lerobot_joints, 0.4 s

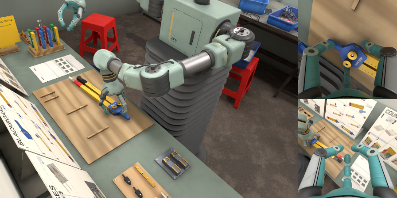R joints 90 100 -79 123 -85 53 -97, 429 -392 1100, 67 47 -57, 34 -88 -32, 23, tips 0 -20 146, 17 10 146, -17 10 146. L joints 81 -7 -103 85 -136 119 23, 402 -52 833, -4 32 -95, 87 -46 -19, 82, tips 0 50 146, 38 -23 147, -45 -27 147. Torso joints 362. Base. Camera 855 556 1586, -54 -51 -67, -74 66 10
{"right_j1.pos": 90.0, "right_j2.pos": 100.3, "right_j3.pos": -79.3, "right_j4.pos": 123.4, "right_j5.pos": -85.0, "right_j6.pos": 52.6, "right_j7.pos": -96.9, "right_grip.pos": 16, "right_thumb_x.pos": 0.0, "right_thumb_y.pos": -19.8, "right_thumb_z.pos": 146.5, "right_index_x.pos": 17.0, "right_index_y.pos": 9.9, "right_index_z.pos": 146.2, "right_middle_x.pos": -16.9, "right_middle_y.pos": 10.1, "right_middle_z.pos": 146.3, "left_j1.pos": 80.6, "left_j2.pos": -6.5, "left_j3.pos": -102.5, "left_j4.pos": 84.8, "left_j5.pos": -135.6, "left_j6.pos": 119.0, "left_j7.pos": 23.4, "left_grip.pos": 58, "left_thumb_x.pos": 0.0, "left_thumb_y.pos": 49.5, "left_thumb_z.pos": 146.4, "left_index_x.pos": 37.9, "left_index_y.pos": -22.6, "left_index_z.pos": 146.7, "left_middle_x.pos": -45.5, "left_middle_y.pos": -27.3, "left_middle_z.pos": 146.5, "t1.pos": 362.2, "forward.pos": 0.0, "left.pos": 0.0, "turn_left.pos": 0.0}

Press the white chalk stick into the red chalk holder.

{"right_j1.pos": 90.0, "right_j2.pos": 100.3, "right_j3.pos": -79.3, "right_j4.pos": 123.4, "right_j5.pos": -85.0, "right_j6.pos": 52.6, "right_j7.pos": -96.9, "right_grip.pos": 17, "right_thumb_x.pos": 0.0, "right_thumb_y.pos": -20.0, "right_thumb_z.pos": 146.6, "right_index_x.pos": 17.7, "right_index_y.pos": 10.5, "right_index_z.pos": 145.9, "right_middle_x.pos": -17.0, "right_middle_y.pos": 10.2, "right_middle_z.pos": 146.2, "left_j1.pos": 81.2, "left_j2.pos": -6.4, "left_j3.pos": -102.3, "left_j4.pos": 85.2, "left_j5.pos": -135.2, "left_j6.pos": 119.4, "left_j7.pos": 23.3, "left_grip.pos": 59, "left_thumb_x.pos": 0.0, "left_thumb_y.pos": 51.0, "left_thumb_z.pos": 146.4, "left_index_x.pos": 42.8, "left_index_y.pos": -25.0, "left_index_z.pos": 146.6, "left_middle_x.pos": -43.9, "left_middle_y.pos": -25.6, "left_middle_z.pos": 146.6, "t1.pos": 362.2, "forward.pos": -0.1, "left.pos": 0.0, "turn_left.pos": 0.0}
